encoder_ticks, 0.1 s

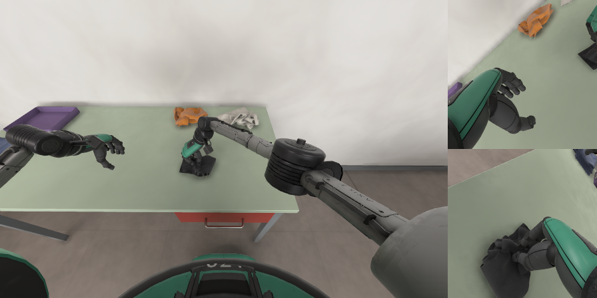R joints 67 -10 -79 32 91 -62 -67, 500 127 839, 2 -14 -99, -17 98 -14, 2, tips 18 35 126, 22 52 126, 4 51 126, -13 47 122, -28 49 109. L joints -14 59 16 120 51 -67 20, 428 385 968, -1 0 -100, -100 0 1, 52, tips 15 -13 124, 21 -80 125, 4 -81 125, -13 -81 121, -28 -83 110. Torso joints 334. Base. Head 0 46. Camera 100 0 1389, 66 0 -75, 0 -100 0
2805,1931,1144,2407,3086,1339,1282,2,18,35,126,22,52,126,4,51,126,-13,47,122,-28,49,109,1887,2723,2228,3412,2626,1287,2270,52,15,-13,124,21,-80,125,4,-81,125,-13,-81,121,-28,-83,110,334,0,0,2048,2047,2569

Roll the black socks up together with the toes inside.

2801,1935,1151,2409,3092,1341,1274,0,21,80,101,18,26,113,5,38,119,-13,49,122,-28,51,110,1888,2723,2227,3412,2626,1286,2271,52,15,-12,124,21,-80,125,4,-81,125,-13,-81,122,-28,-83,110,334,0,0,2048,2048,2569
